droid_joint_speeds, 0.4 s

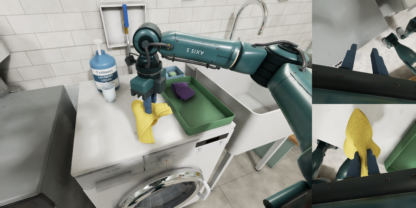R joints 93 36 -82 101 -86 99 28, 453 -137 970, 0 0 -100, 61 -79 0, 14. L joints 134 75 -123 117 -75 84 -10, 396 324 994, 11 -13 -99, -75 -66 0, 32. Torso joints 338. Base. Head -20 39. Camera 110 -30 1277, 73 -27 -63, -34 -94 0

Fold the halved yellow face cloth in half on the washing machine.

[-0.11, -0.29, -0.09, -0.30, -0.13, -0.11, -0.01, 0.93, 0.00, 0.00, 0.00, 0.00, 0.00, 0.00, 0.00, 0.71, 0.000, 0.000, 0.000, 0.000, 0.00, 0.00]
